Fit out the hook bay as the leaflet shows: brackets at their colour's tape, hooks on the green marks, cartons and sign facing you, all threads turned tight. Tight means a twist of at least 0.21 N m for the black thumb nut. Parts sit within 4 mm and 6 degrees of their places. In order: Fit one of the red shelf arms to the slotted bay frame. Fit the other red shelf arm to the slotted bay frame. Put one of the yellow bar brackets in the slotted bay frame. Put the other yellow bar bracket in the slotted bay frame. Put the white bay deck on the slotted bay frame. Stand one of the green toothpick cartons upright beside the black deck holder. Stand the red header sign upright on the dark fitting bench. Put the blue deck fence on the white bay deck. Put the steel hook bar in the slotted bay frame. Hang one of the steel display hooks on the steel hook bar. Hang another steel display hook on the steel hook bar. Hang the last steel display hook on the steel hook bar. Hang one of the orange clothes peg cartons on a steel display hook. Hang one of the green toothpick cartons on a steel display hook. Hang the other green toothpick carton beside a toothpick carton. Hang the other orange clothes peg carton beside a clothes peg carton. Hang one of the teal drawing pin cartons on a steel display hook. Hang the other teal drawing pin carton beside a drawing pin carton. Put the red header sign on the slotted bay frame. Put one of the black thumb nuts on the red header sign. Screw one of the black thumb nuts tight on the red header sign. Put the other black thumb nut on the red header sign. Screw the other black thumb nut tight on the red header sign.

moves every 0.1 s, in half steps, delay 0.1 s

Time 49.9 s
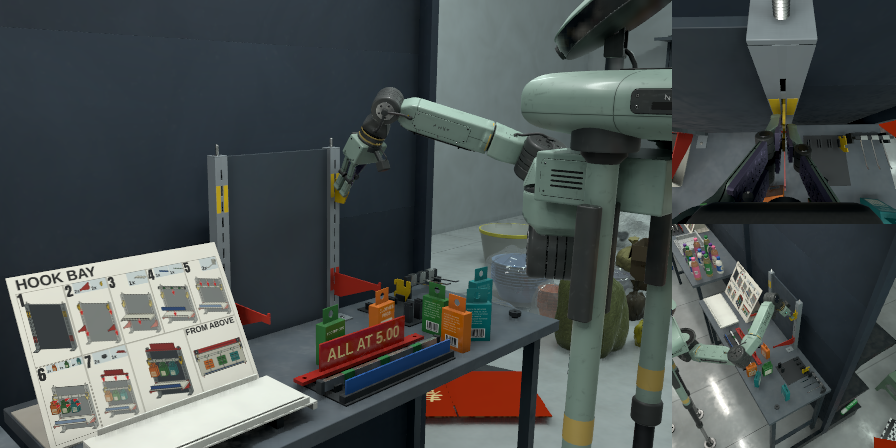C511 R506560663461582542574501567008e613538617

hold
hold
hold
R513474488
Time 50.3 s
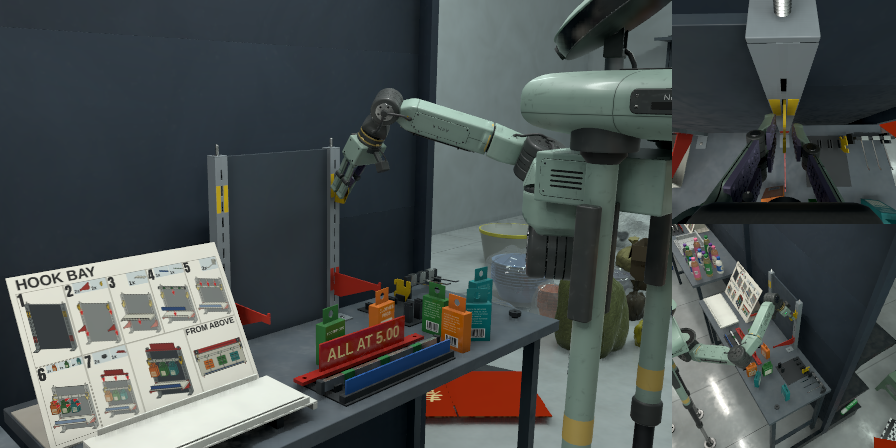C511 R506560663461582542574501567020e613538617

R527450474
R536438467
R543448472
R560482484
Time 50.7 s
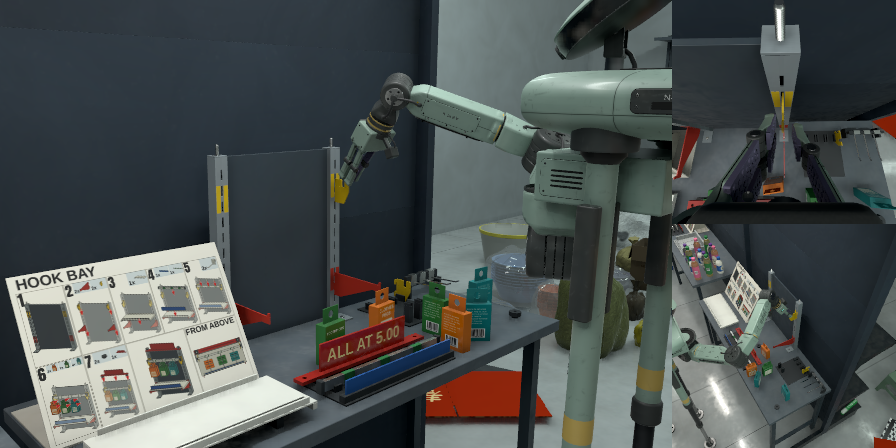C511 R511551659461582542574501567020e617534614

R579518500
R579550516
R570572527
R556588539
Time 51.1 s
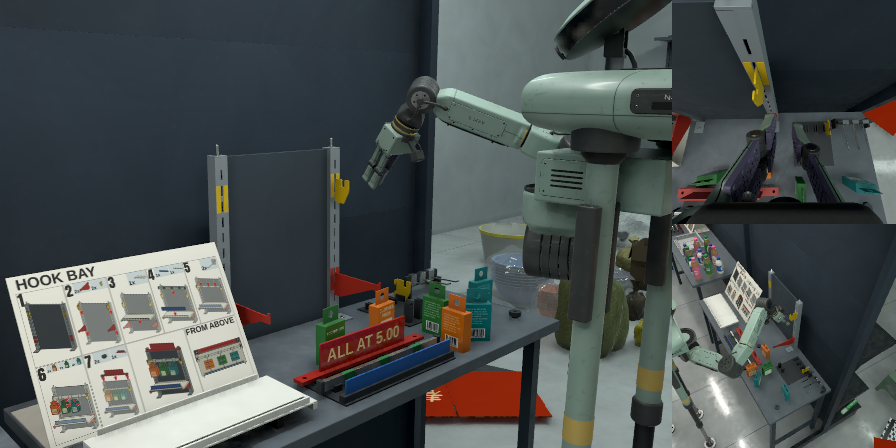C511 R527555658461582542574501567020e630537611

R540594545500498500500
R529594549
R527598549
R531594548
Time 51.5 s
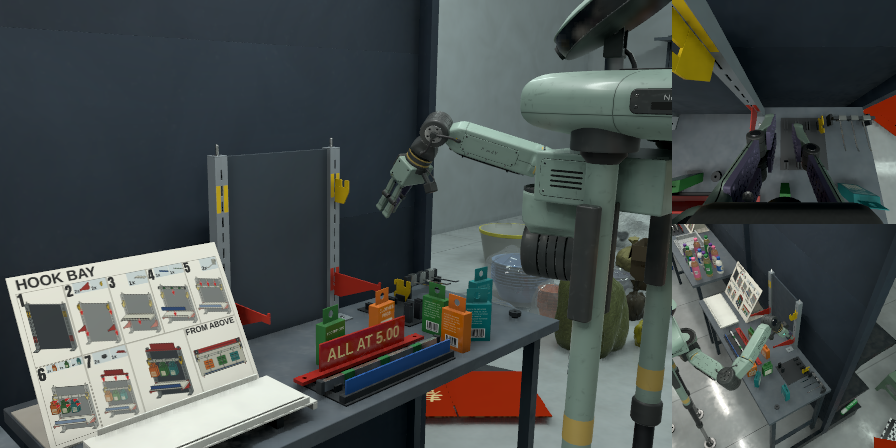C511 R535575668460582542573501568020e640550611

R535594548
R538592545e518558496
R540592545e517560494
R542594545
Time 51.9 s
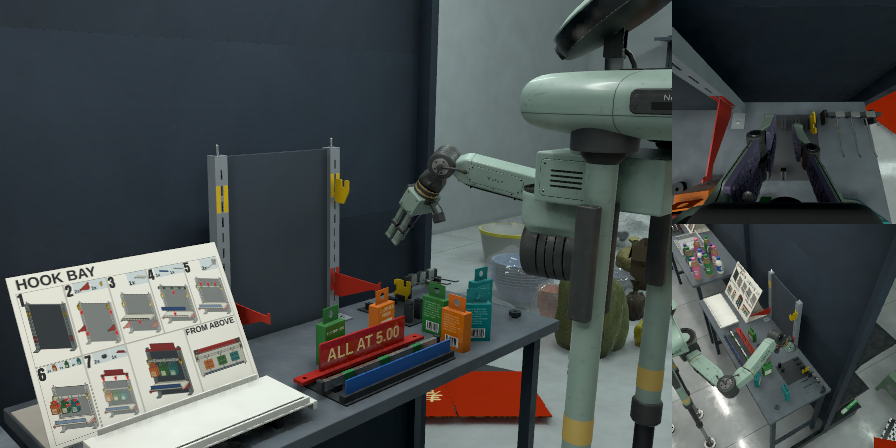C511 R543595678460582542573501568020e644562610

R544592545
R544586543
R542584541500500498500
R530566530
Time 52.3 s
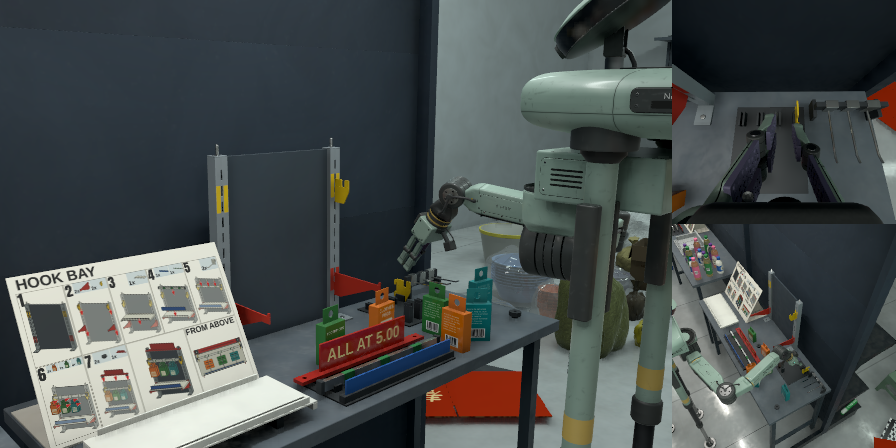C511 R551613687460582541573501568020e648574608

R519544520
R510522511
hold
hold
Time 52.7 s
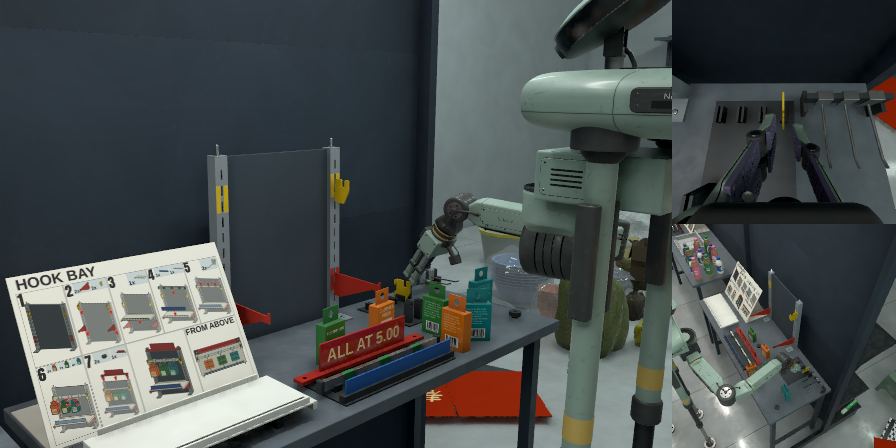C511 R556623692461582541573501568020e648579607

hold
hold
R491514507
R484530514
R480540517
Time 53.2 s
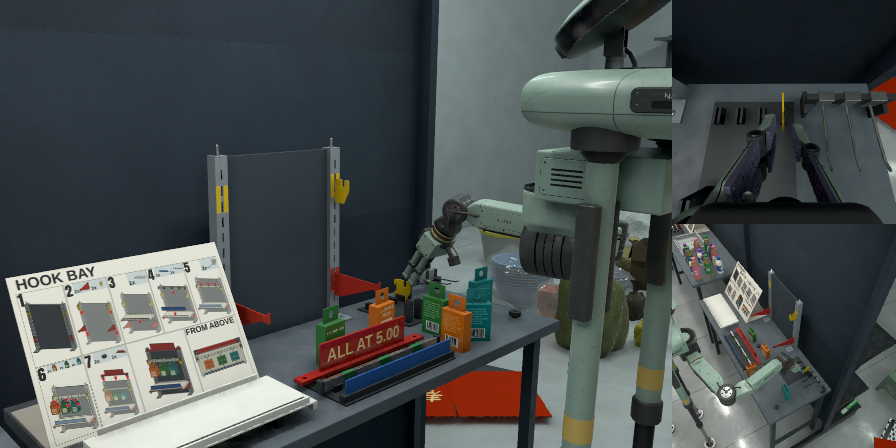C511 R555624692461582541573501568020e647580608

R482538518502500500500
R484532514e481524507
R488524514
R493514507
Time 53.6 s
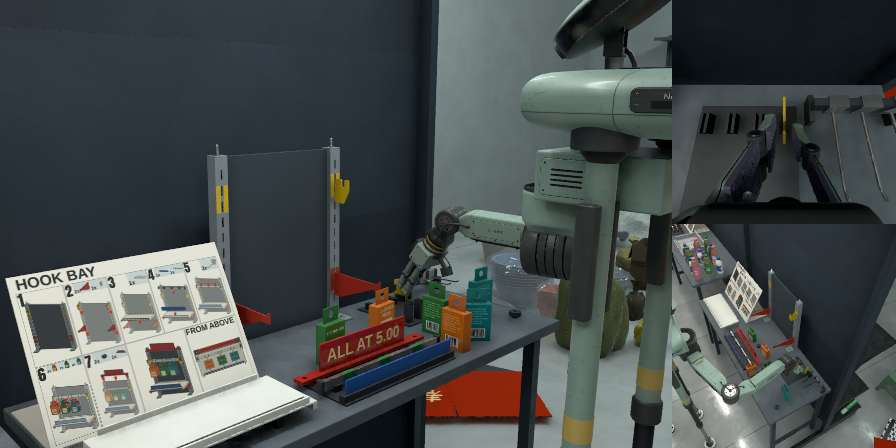C511 R551633696461582542573500568020e642584610

hold
hold
hold
R500500500500500500480
hold
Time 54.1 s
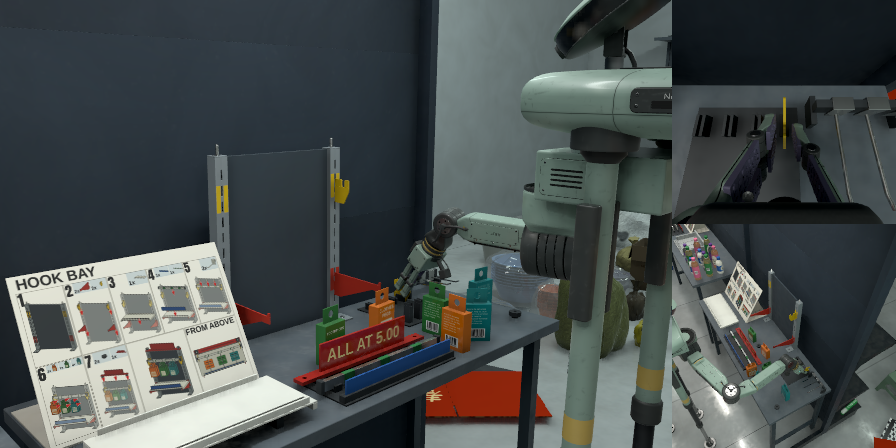C511 R550634697461582542573500568020e641585610

hold
hold
hold
hold
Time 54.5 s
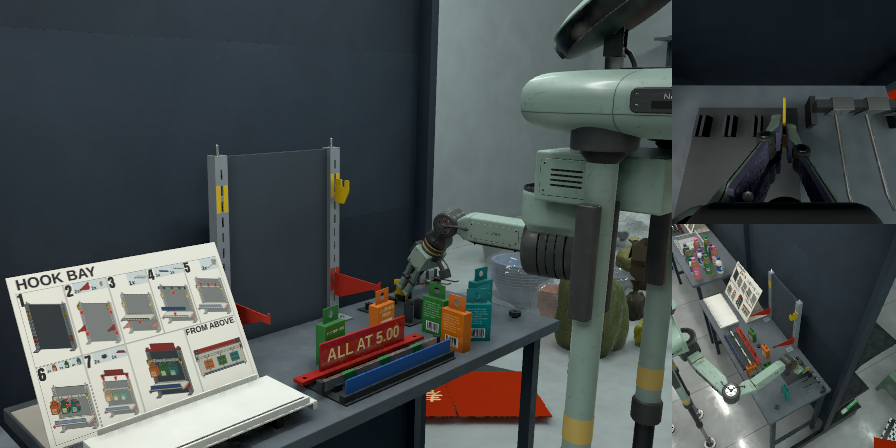C511 R550634697461582542573500568003e641585610

hold
hold
R500472500
R498440498
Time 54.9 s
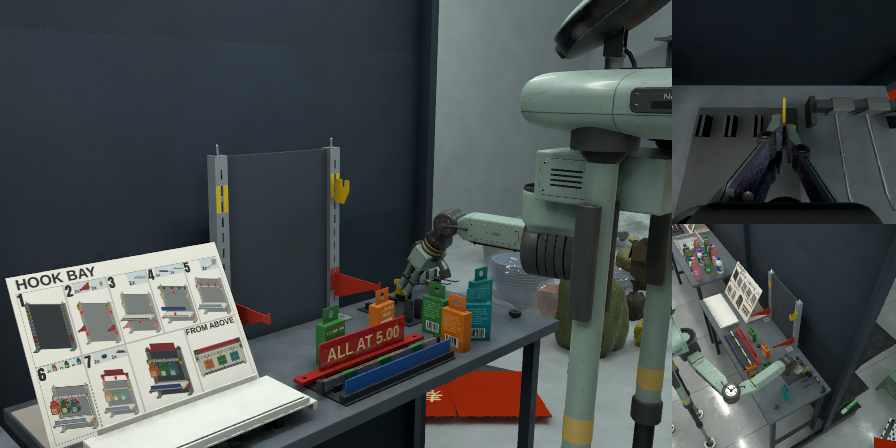C511 R550634697461582542573500568002e641585610

R486416486
R472408469
R453418452
R441434439
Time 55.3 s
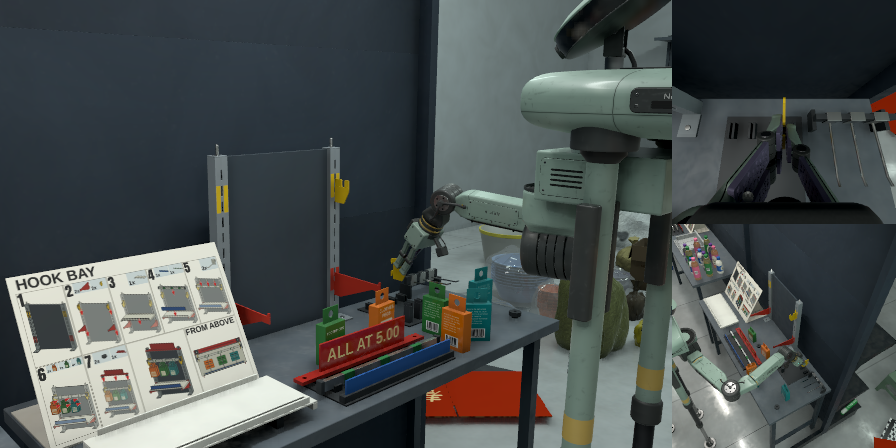C511 R547618694461582542573500568002e642576611

R430448429
R427458423e476474513
R427464423500498500500e470482516
R427466423
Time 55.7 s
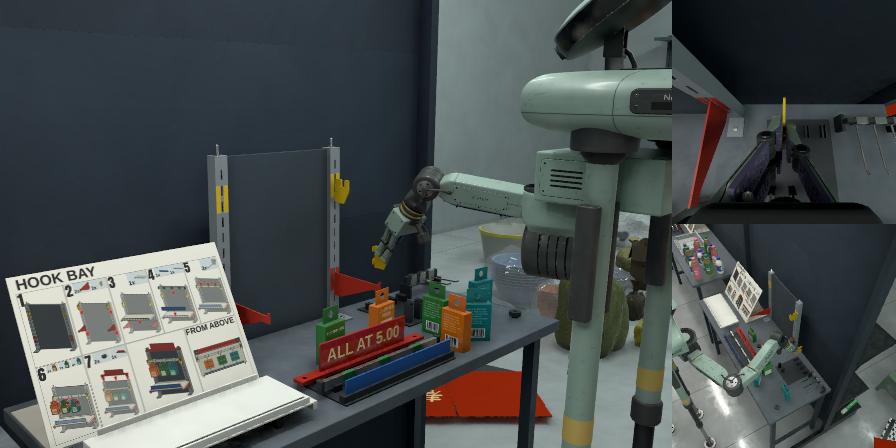C511 R533606679461582542573500568002e638569614

R427460423
R427456423
R430452427
R432450426
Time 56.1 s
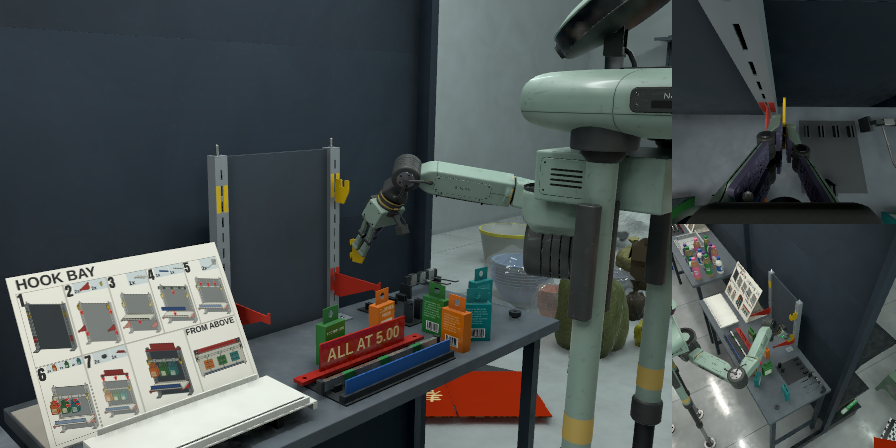C511 R516596660461582542573499569002e629562617

R432448426
R432448428e435466511
R430448427
R430450429
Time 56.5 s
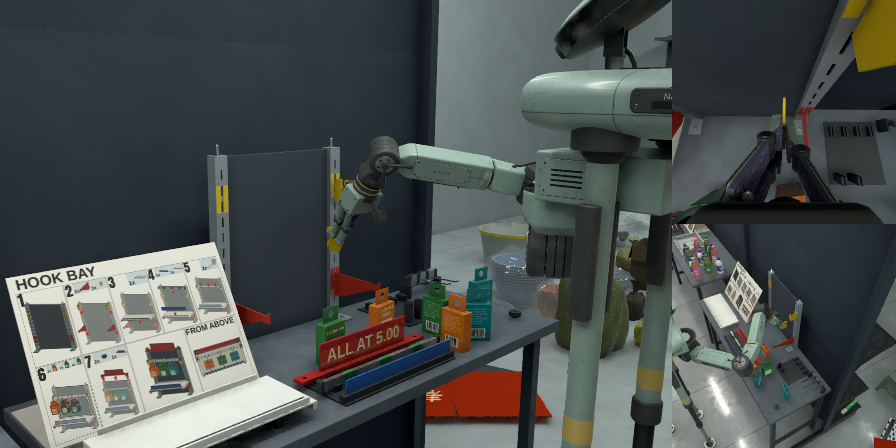C511 R501585645461582542573500569002e616553620

R430450427500498500500
R428452427
R428454427
R427456425
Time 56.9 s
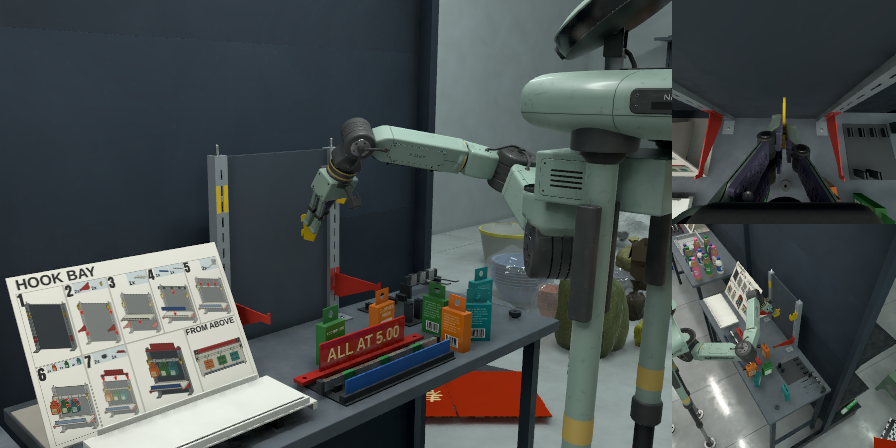C511 R486575629461582542572499569002e599544620

R428456429500498502500e415472483
R426458429
R424458429
R422458432
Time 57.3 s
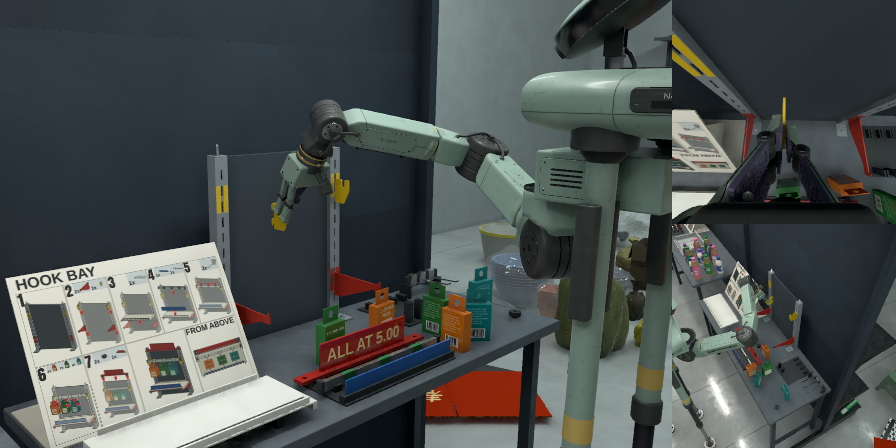C511 R470566613460582541572500570002e581537616

R419458436e404488460
R422462444e402506461
R435474464e427508467
R454482486
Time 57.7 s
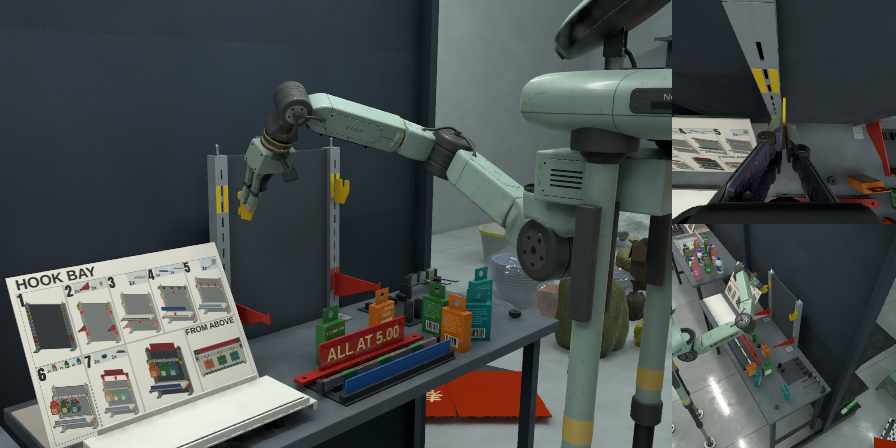C511 R455558601460582541572500570002e560534608

R478492499
R492498501
hold
hold
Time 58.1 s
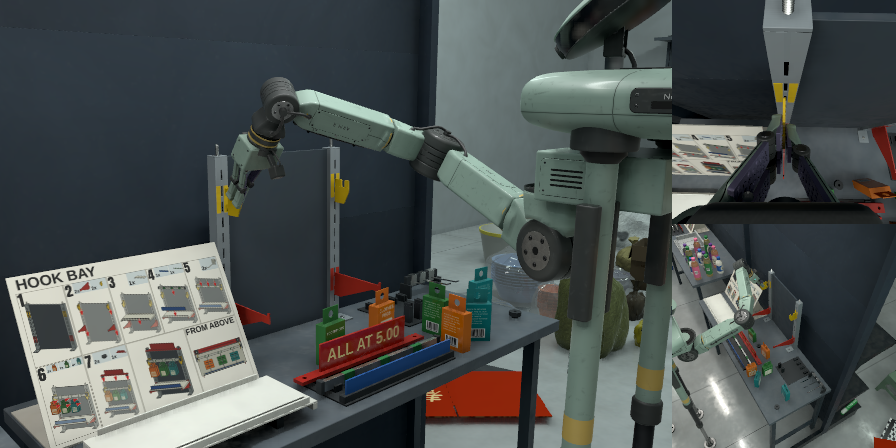C511 R449556599460582541572500570002e554534604

hold
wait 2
R494500513
R487500526498500500500
R489502522
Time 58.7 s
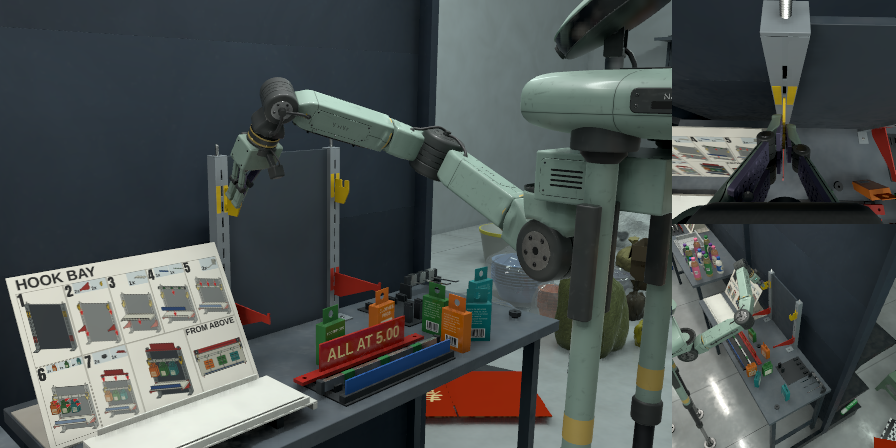C511 R448556601460582541572500570002e554534604

R493500509
R492500499
R488500498
R487502506
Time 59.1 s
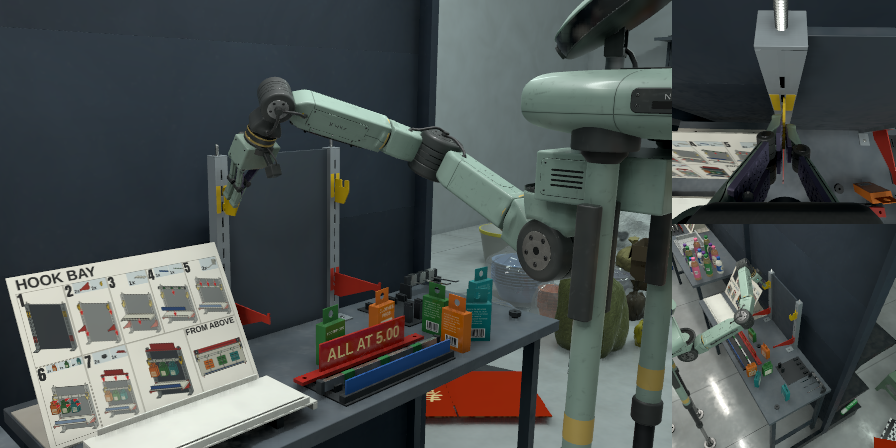C511 R447556603460582540572501570002e553534604

R490504513
R495506511
R499512504
R499518504
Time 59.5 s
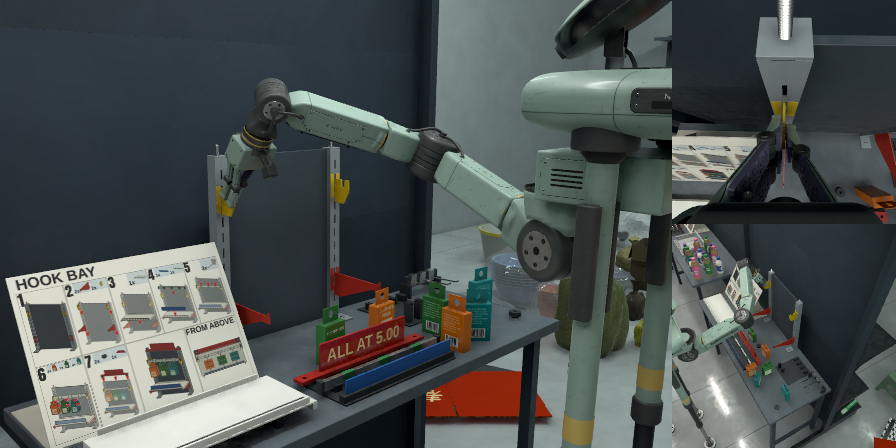C511 R445556604460582540571501570002e552535603

R498520502
hold
hold
R499508504500500498514
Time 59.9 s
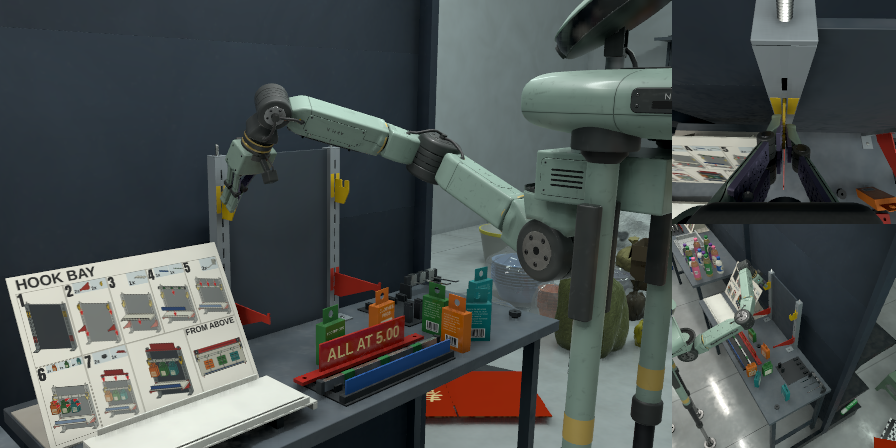C511 R445559604459582541571501570002e552536604

hold
hold
hold
hold
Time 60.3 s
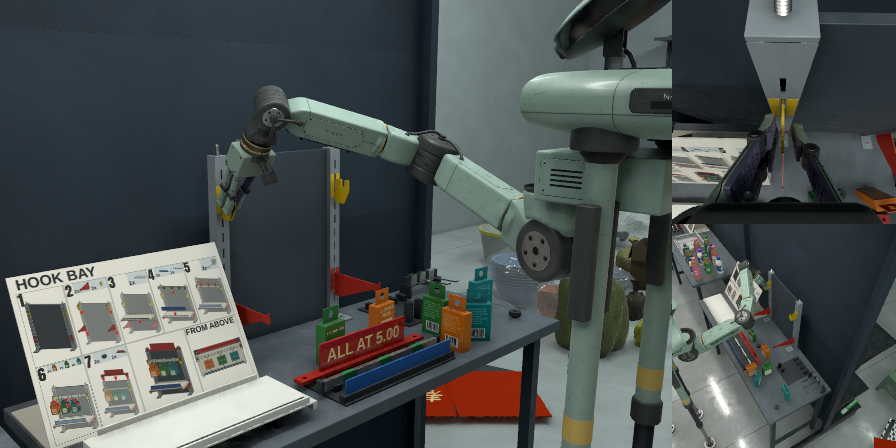C511 R444560605460582541572500570020e552536604

hold
hold
R514474486500500500510
R527448472
R533436461500498500500
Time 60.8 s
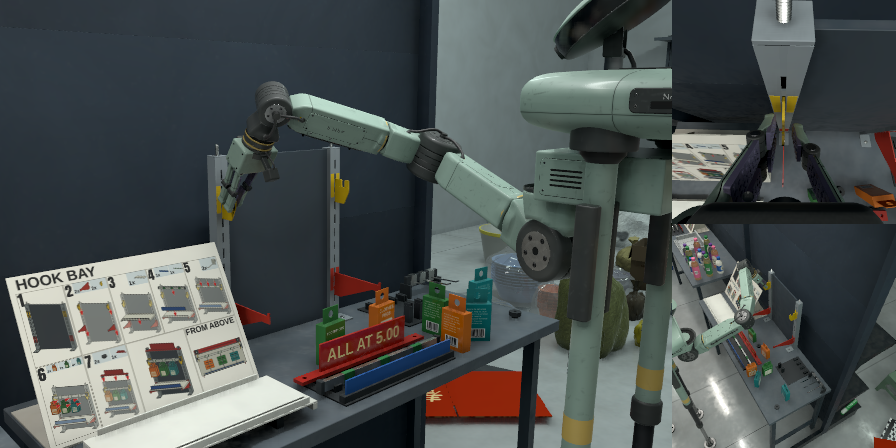C511 R446556603460582540571500570021e552535604

R532444453498494498500
R530474434497486494500
R524506410495476493500
R517534401495468491500e491520505
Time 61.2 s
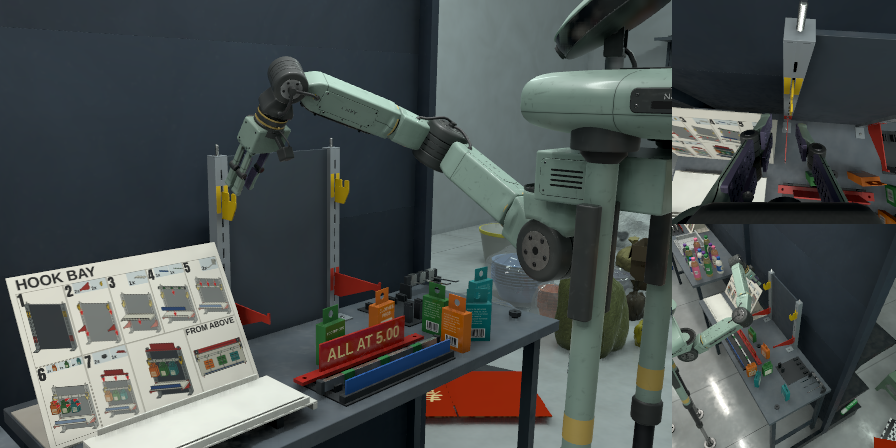C511 R453548590459584536566500575030e555529602

R511550404495466491500
R506564406493462491500
R504570407493458491500
R503572413493456495500
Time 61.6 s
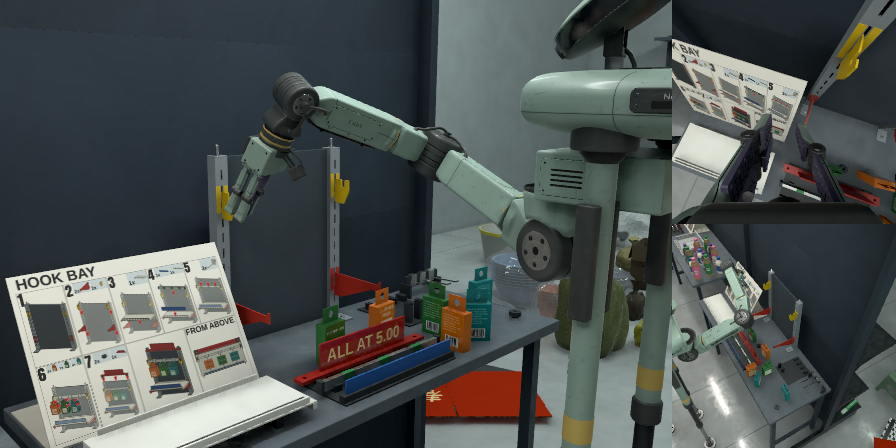C511 R455559569456587521543500590030e553534604

R503576413494454497500
R501576415494454499500
R501576415492452501500e481570509
R501576419492452503500
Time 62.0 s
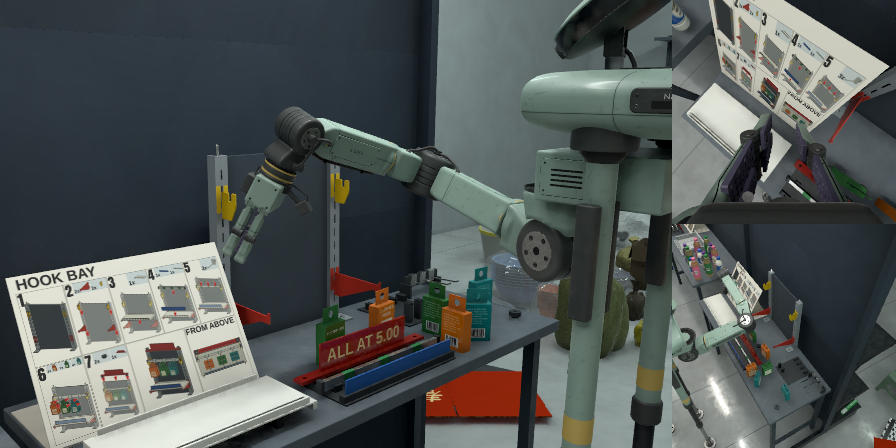C511 R456573553454589505515502599030e550545606

R501576419495452505500
R503576417495454509500
R503578415495454511500
R503578417494456513500
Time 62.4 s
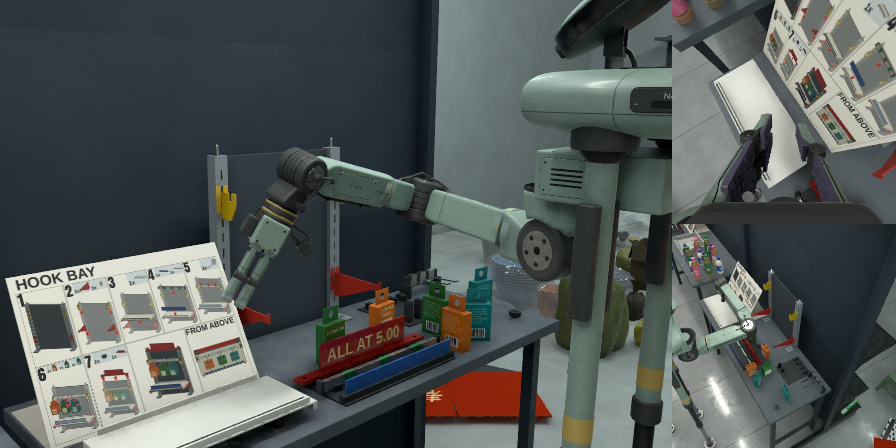C511 R456591533452586482475506597030e546559607

R503574419494460513500
R503574419496462515500
R503576419496464517500
R506576423496468517500e490566483
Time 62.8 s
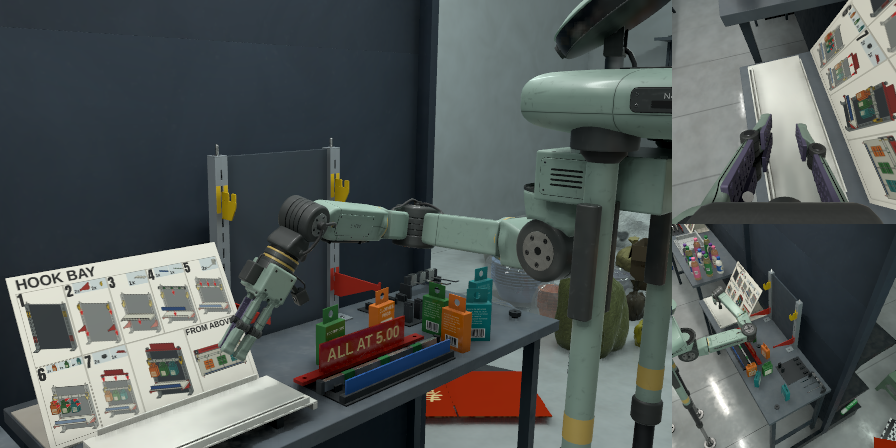C511 R457606517452581467450505587030e544573605

R506572427496474515500e487564478
R504558441497480510500e489548481
R501540464499488506500e494530489
R500520486
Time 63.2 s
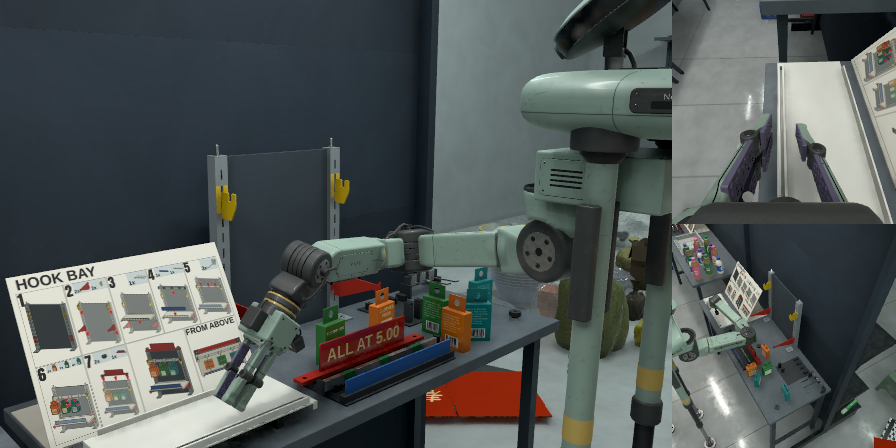C511 R458621500452575455433501574030e541585601

R501506496500498502500
R500500500
hold
hold
hold
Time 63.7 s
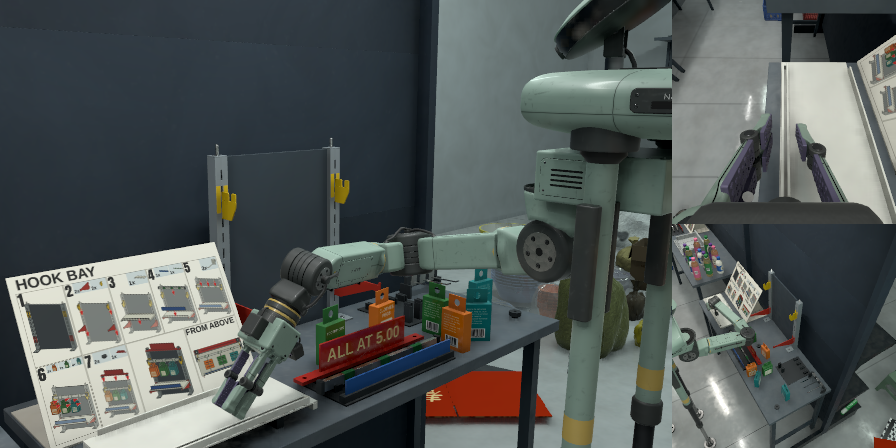C511 R458623499451574454431500573030e541587600

R498516502
R498532502498502500500
R498540502
R498538500
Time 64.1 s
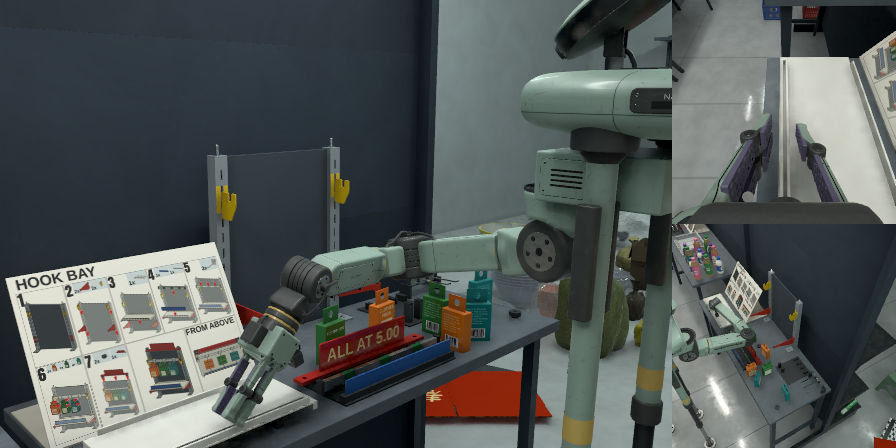C511 R458628499451574454432501573030e541589600

R500532500
R500524500
R500512502
R500506500
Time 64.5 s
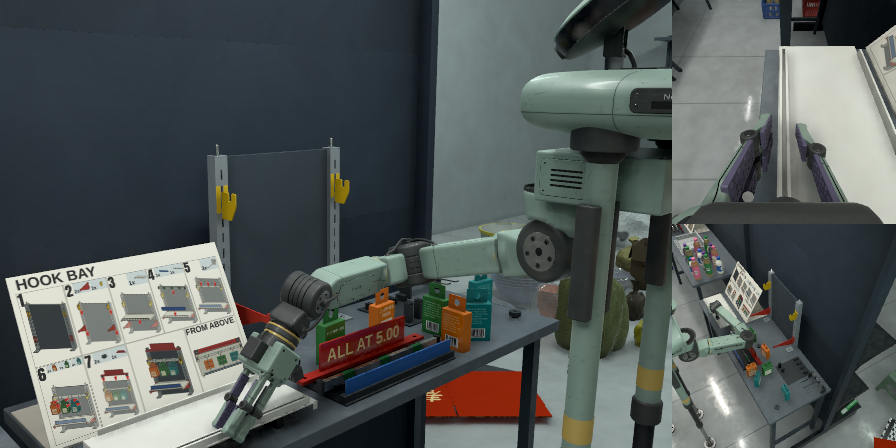C511 R457633499451574454432501573030e542593600

hold
hold
R500506500500500498470
hold
hold
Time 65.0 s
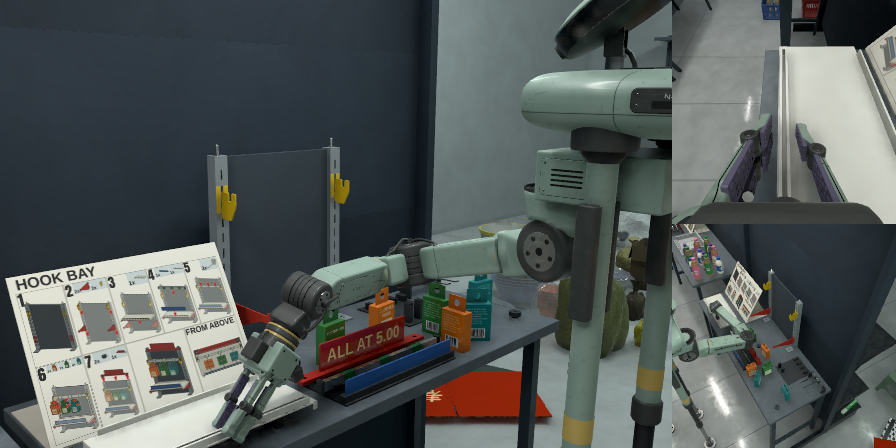C511 R457633500450573454432500573028e542593600

hold
hold
hold
hold
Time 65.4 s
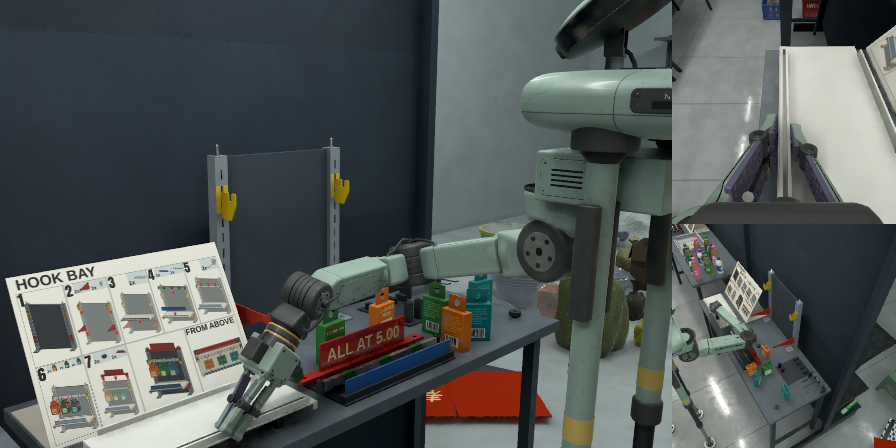C511 R457633499451573454432501573015e542593600

hold
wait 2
R500486502
R500470502
R498460500e494484501
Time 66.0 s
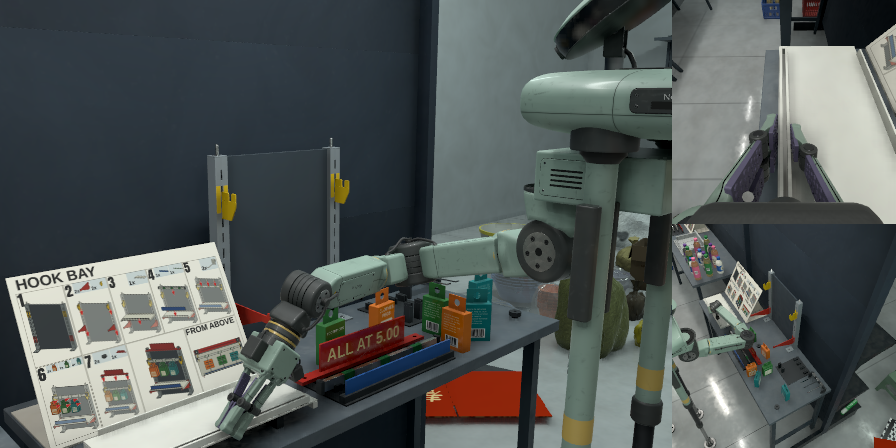C511 R458632500451574453432502573015e542592600

R500464500
R502476500
R500488500503500504500
hold
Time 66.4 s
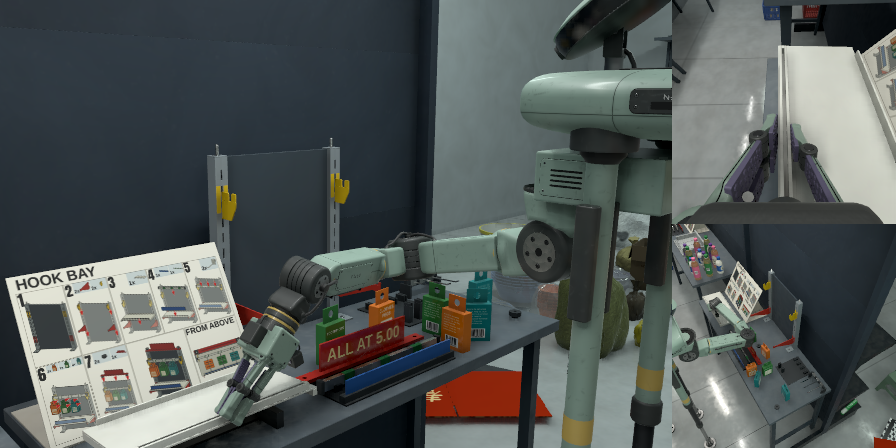C511 R458627499452574453432502573015e541590600

hold
hold
R503474504503500504500
R509450509500502502500
R523428519493514495500
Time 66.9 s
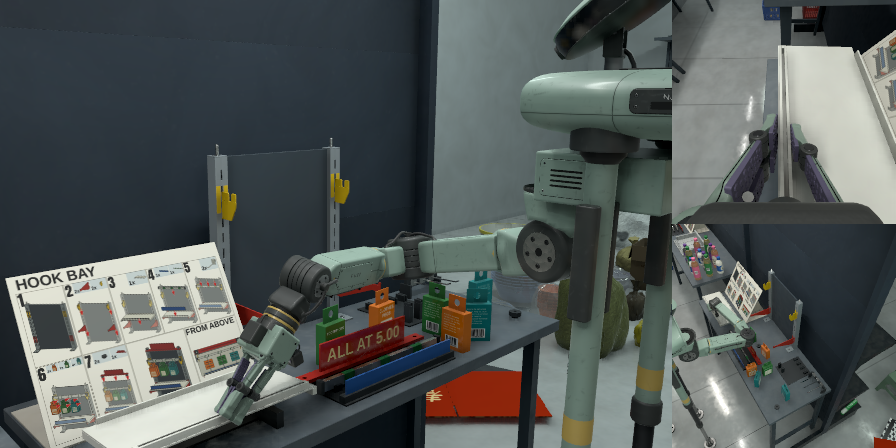C511 R458626499452574454432502573015e541588600

R536418528484528484500
R545418536473544475500
R549426538466556468500e536502526
R547434538461560465500e535508522
